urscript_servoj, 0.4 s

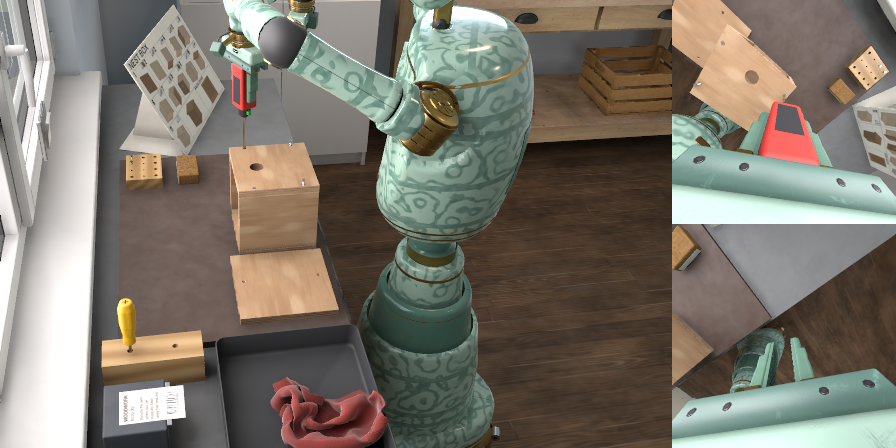R joints 131 66 -124 113 132 -98 72, 423 -341 287, 3 2 -100, 0 -100 -2, 20. L joints 126 13 -112 87 149 -95 144, 468 38 351, 1 0 -100, 77 -64 1, 42. Torso joints 368. Base. Camera 33 1634 1215, 10 -80 -59, -98 -17 6
servoj([2.2812, 1.1443, -2.1645, 1.9673, 2.3045, -1.7159, 1.2632]) # right
rq_move(208) # right
servoj([2.2054, 0.2323, -1.9469, 1.5263, 2.6055, -1.6573, 2.5209]) # left
rq_move(158) # left
set_torso([0.368])
set_base([0.000, 0.000, 0.0000])

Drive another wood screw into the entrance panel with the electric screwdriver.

servoj([2.2797, 1.1409, -2.1639, 1.9618, 2.3063, -1.7157, 1.2606]) # right
servoj([2.1852, 0.2320, -1.9497, 1.5306, 2.5864, -1.6439, 2.5082]) # left
rq_move(181) # left
set_base([0.000, 0.000, 0.0001])
